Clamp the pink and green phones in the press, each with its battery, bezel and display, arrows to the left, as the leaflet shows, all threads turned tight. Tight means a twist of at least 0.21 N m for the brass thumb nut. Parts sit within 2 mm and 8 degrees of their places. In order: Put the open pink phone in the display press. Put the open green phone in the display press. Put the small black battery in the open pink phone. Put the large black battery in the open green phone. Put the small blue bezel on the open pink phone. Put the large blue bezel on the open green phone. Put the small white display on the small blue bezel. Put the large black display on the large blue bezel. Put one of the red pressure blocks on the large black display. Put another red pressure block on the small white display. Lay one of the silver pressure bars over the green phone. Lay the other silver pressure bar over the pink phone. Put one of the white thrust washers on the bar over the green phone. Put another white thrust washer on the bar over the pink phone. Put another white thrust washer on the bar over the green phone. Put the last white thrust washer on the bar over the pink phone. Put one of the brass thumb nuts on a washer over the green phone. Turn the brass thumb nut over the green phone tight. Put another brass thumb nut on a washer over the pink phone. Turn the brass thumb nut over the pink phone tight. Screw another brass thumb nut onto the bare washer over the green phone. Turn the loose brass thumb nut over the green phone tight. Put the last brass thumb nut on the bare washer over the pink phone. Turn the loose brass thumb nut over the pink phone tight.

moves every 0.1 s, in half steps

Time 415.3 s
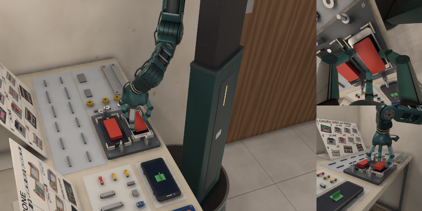C539 R483745529500600500579500438066t500455653i530517653m461522652e514680582

R500512500
R500506500
hold
hold
Rt500491500i503502500m494503500
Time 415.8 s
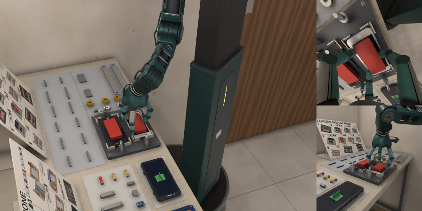C539 R483747529500600500579500438066t500455653i530517653m461523652e514680581

Rt500490500i504503500
Rt500489500i505503500m493504500
Rt500496499i502501500m498501500
Rt500500499i500500499m501500500
Rt500503499i498499500m502499500
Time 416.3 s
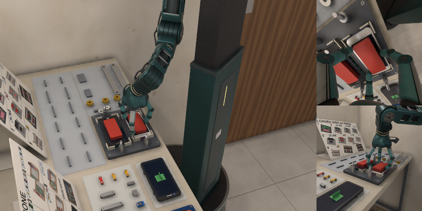C539 R483747529500600500579500438079t500446653i534519653m456526652e514680582

Rt500505499m502499500
Rt500503500
Ri500500499
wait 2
R500490500
R498478506
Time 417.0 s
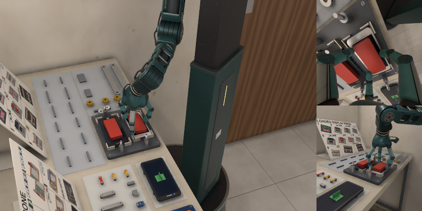C539 R483746529500600500579500438075t500450652i533519652m457525652e514680582

R492454527
R486434552
R479430582
R472442607
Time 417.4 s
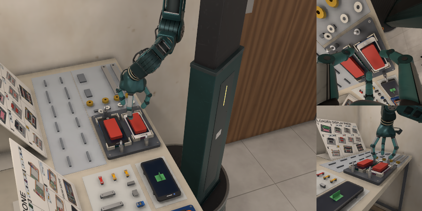C539 R480734539500600499579500438075t500450652i533519652m457525652e516682591

R469466617
R468486619
R467496618
R468500619
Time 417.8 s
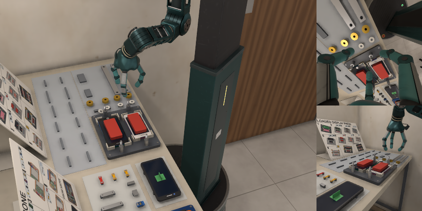C539 R473729564501600499579499438075t500450652i533519652m457525652e523683608

R469502617
R469502617
R469510617
R468520616
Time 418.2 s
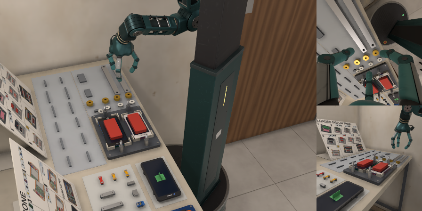C539 R467730589501600499579499438075t500450652i533519652m457525652e536681612

R470542610
R474564598
R482574567
R488570536
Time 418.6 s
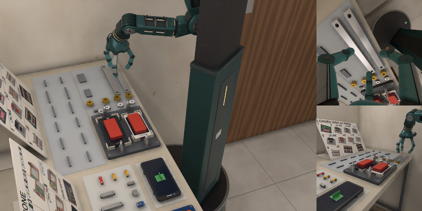C539 R461741609501600499579499438075t500450652i533519652m457525652e541680604

R496552515
R499530504
R500512500
R500504500
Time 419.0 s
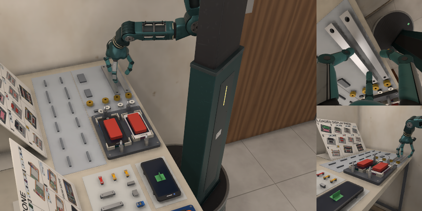C539 R461749611500600500579500438075t500450652i533519652m457525652e540681604

hold
hold
Rt500503500i503502496m502499500
Rt500508496i498499489m507496496
Rt500512491i494497485m510494491
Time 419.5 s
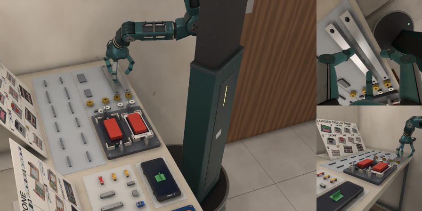C539 R461749611500600500579500438071t500454651i533519648m459523651e540681604

Rt500511489i492495489m510494489
Rt500512488i497499494m511494488
Rt500510492i497499498m505497493
Rt500506496m503498496
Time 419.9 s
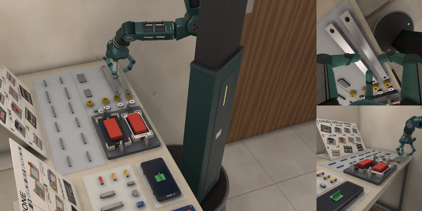C539 R461749611500600500579500438045t500469637i526515636m473516638e540681604

Ri498499500m503498499
Rt500499504i495497498m504497497
Rt500493504i499500500m502499500
Rt500499499
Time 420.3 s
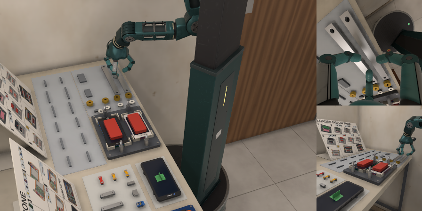C539 R461749611500600500579500438040t500469640i523513635m476514635e540681604

Rt500502497
Rt500502497i498499499m503498499
Rt500507496i491495496m510494495
Rt500502500i501500501m499500500
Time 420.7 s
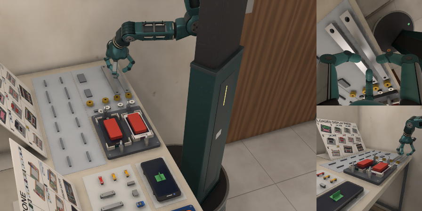C539 R461749611500600500579500438035t500471636i521512635m479512635e540681604

hold
hold
Rt500499500
hold
hold
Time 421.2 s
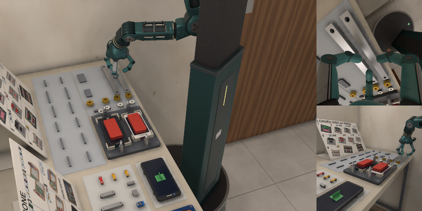C539 R461749611500600500579500438039t500472636i524514637m475514636e540681604

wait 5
R500506500
R500512500
R500524500
R500532500
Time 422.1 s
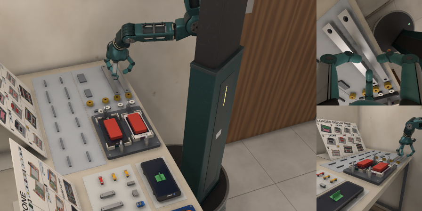C539 R461752611500600500579500438039t500472636i524514637m475514636e539681604

R500528500
R503520500
R504512501
R506506502
